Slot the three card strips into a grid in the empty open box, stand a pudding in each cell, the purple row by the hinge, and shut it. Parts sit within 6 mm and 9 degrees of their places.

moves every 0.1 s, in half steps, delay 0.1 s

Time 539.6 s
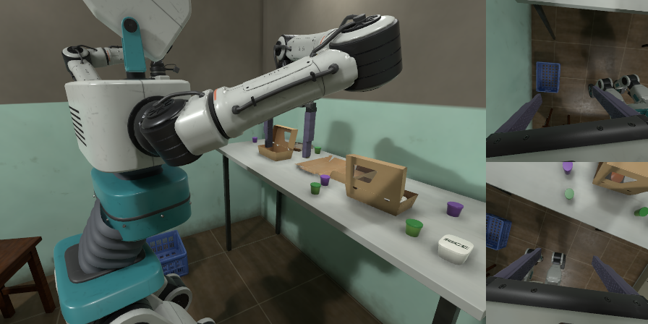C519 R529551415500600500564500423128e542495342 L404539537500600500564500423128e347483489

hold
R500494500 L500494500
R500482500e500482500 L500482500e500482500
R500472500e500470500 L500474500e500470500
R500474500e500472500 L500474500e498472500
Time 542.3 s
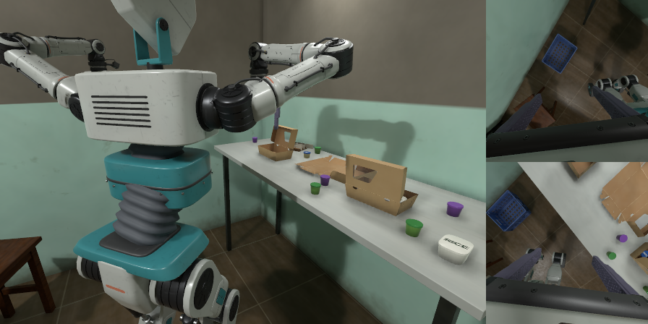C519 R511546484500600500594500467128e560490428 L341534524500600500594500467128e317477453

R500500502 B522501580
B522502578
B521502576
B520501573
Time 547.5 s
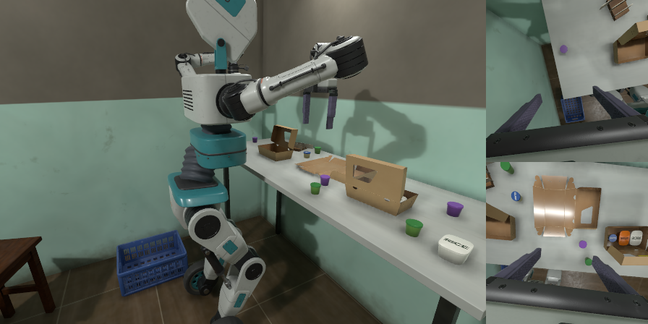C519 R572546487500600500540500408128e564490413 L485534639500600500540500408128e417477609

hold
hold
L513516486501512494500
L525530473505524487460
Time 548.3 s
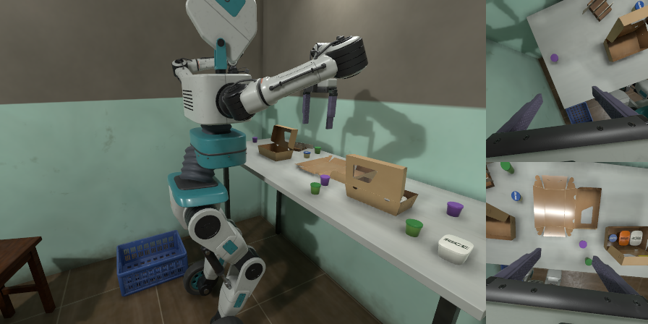C519 R571546488500600500540500408128e564490414 L490541632511599503520501402114e411485610

L528534466500534484460
L528532465500532484460
L526532467498528484460
L527530471496524486460
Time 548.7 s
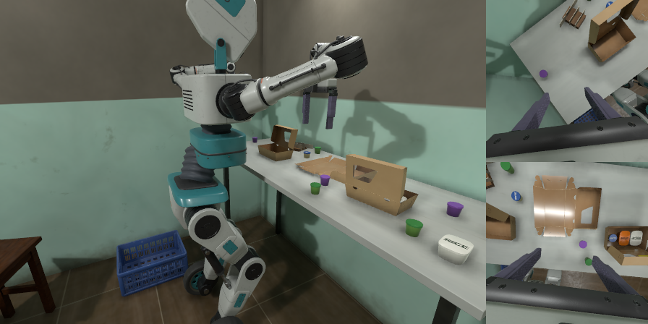C519 R571546488500600500540500408128e564490414 L497549625524597499494501400082e407493612

L542528481497518490461
L558526493499514494500
L568528498499512494500
L572528498499514494500
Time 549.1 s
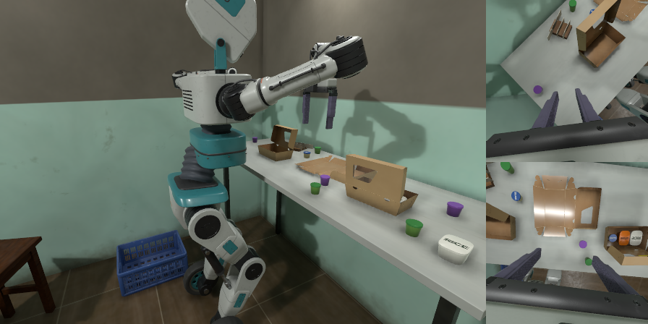C519 R571546487500600500540500408128e564490414 L506555621531595493479500402032e411501616

L574530499497514492500
L587536500497516490500e598636525
L600540494497520488500e602604510
L604544492497524488500
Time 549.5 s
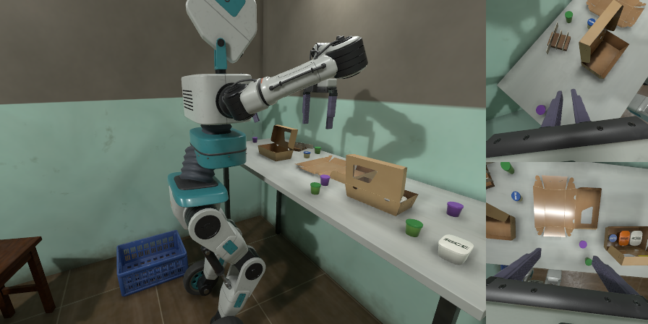C519 R571546488500600500540500409128e564490414 L523562621536593487468499405022e430528625

L602548492497524488500
L602546494496524486500
L602544494494524487500
L602542494495522489500
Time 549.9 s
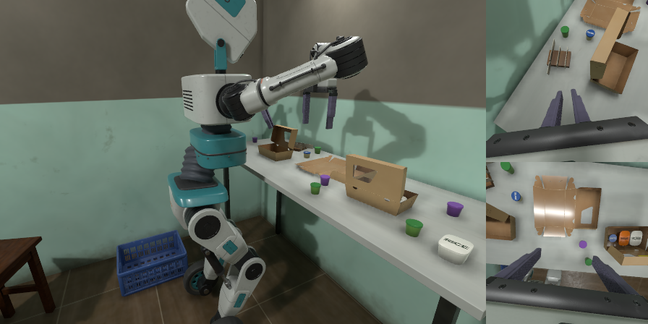C519 R571546488500600500540500408128e564490414 L546572619540589477451500413022e451543624

L604540496495522489500
L600534496495520491500
L592530497495516491500
L574522499497512492500
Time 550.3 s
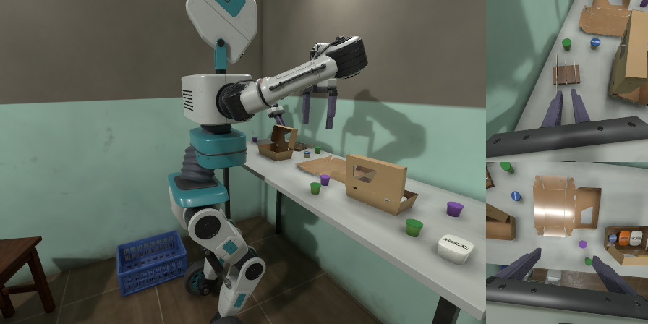C519 R571546488500600500540500408128e564490414 L568581618541584465437499423022e473547618

L555514502499508494500
L529506503
hold
hold
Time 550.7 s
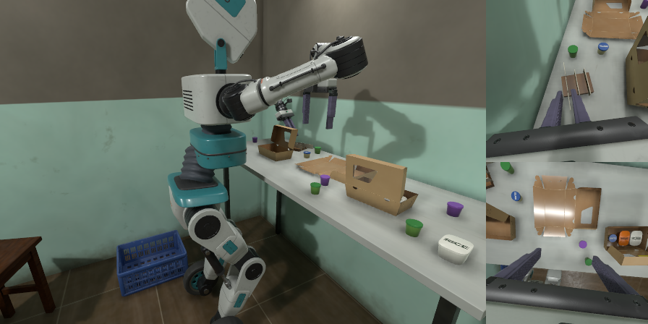C519 R571546488500600500540500408128e564490414 L580584617541582460431499428022e486545613

hold
hold
L500504500
L496522500
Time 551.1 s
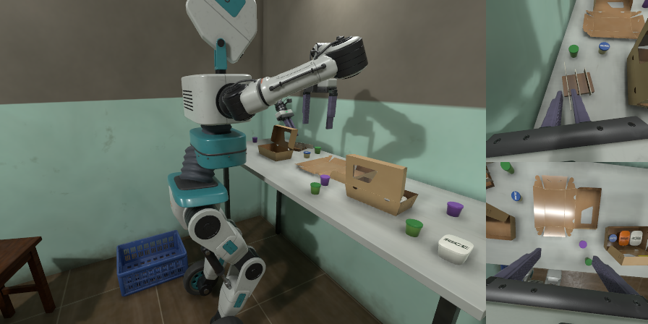C519 R571546488500600500540500408128e564490414 L580584618542582461431500427022e485545613

L492540501500498500500
L494544501
L498538500
L500526500
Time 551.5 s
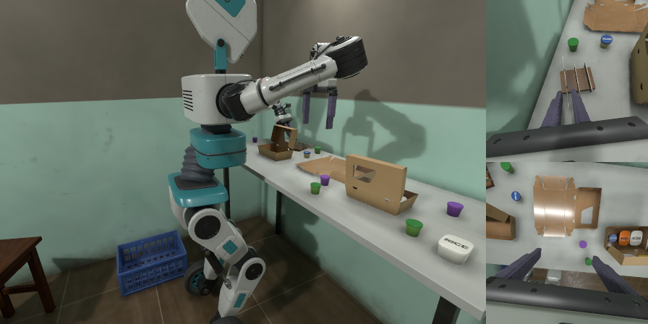C519 R571546488500600500540500408128e564490414 L579592618542582461432500426022e483548613

L500516500
hold
hold
L500500500500500500478
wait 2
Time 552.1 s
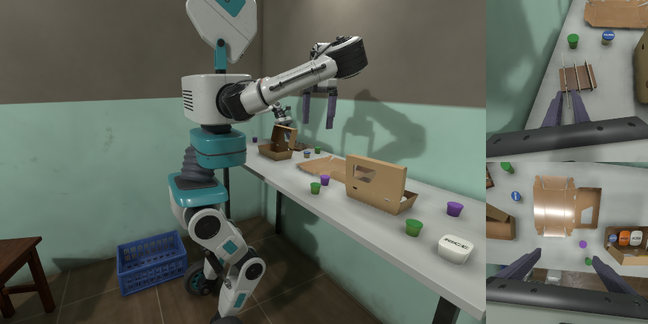C519 R571546488500600500540500408128e564490414 L579595618542582461432500427022e483550612

hold
hold
hold
hold
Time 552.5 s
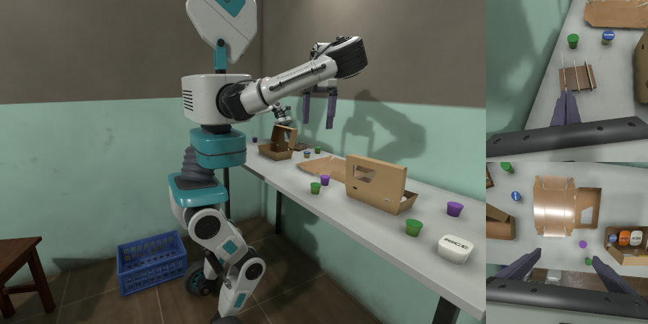C519 R571546488500600500540500408128e564490414 L579595618542582461432500427001e483550612

hold
hold
hold
L500470500
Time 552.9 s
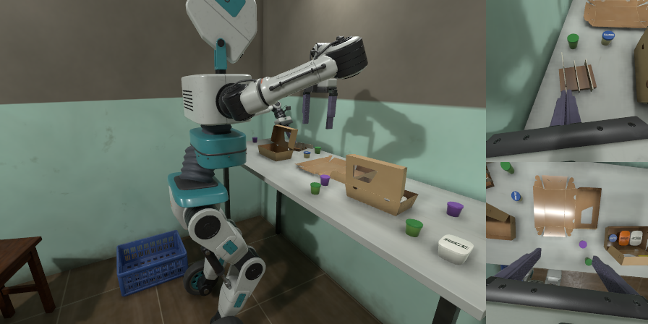C519 R571546488500600500540500408128e564490414 L579595618542582461432500427001e483550612

L498440498
L485418490500504500500
L471410477500508500500
L458410465500510500500
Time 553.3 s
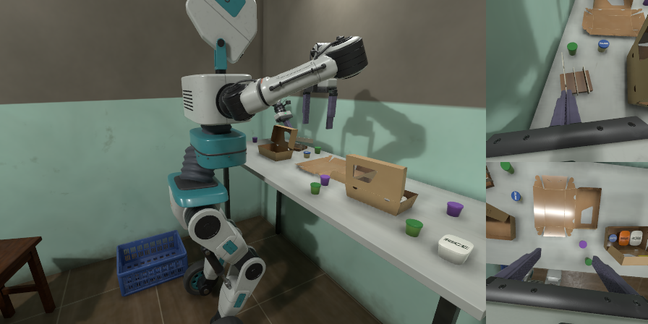C519 R571546488500600500540500408128e564490414 L578584617542582461431500427001e483547614

L445416456498512500500e466484522
L440422451498512500500
L440422449498514500500
L440424449498514502500
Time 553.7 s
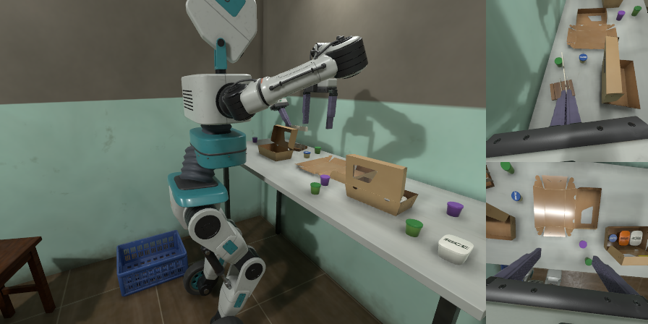C519 R571546488500600500540500409128e564490414 L567565608539582458426501433001e476543619

L437428447498514502500e472470519
L431444440498514500500e458476521
L424468434498514500500e446482520
L426506432498514500500e432490518
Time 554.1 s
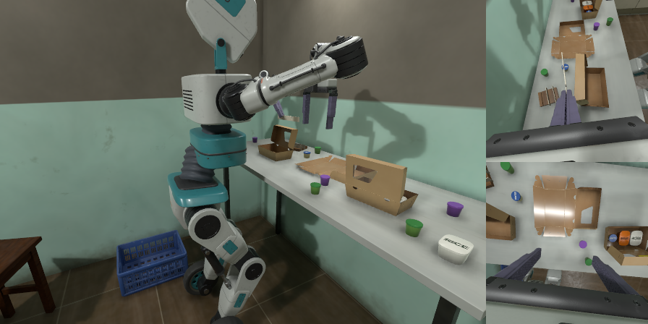C519 R571546488500600500540500408128e564490414 L553550596535582455420501440001e469539623

L430538436498512502500
L443568446496512502500
L461590458496512500500
L479600472498512500500
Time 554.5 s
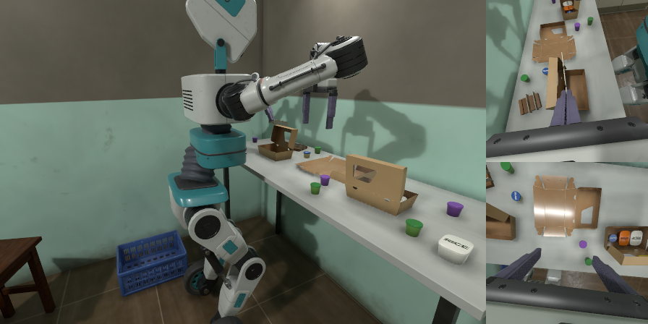C519 R571546487500600500540500408128e564490414 L538557582530582452415501447001e454539625

L490596485500510500500e475534489
L499580494500508500500e489530489
L502560498500506500500e495524491
L502532500
